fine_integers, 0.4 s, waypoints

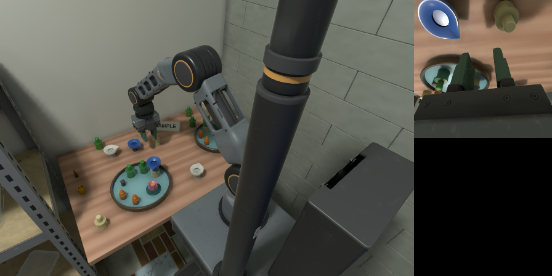R 535 85 90, -5 0 -100, 0 -100 0, 32. Base. Camera -175 357 704, 59 -48 -65, -61 -79 4
53478,8520,9006,-31374,-9,811,3192,0,0,0

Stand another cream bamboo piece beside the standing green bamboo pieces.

56245,4266,7883,-31475,-29,-53,3192,2,0,3
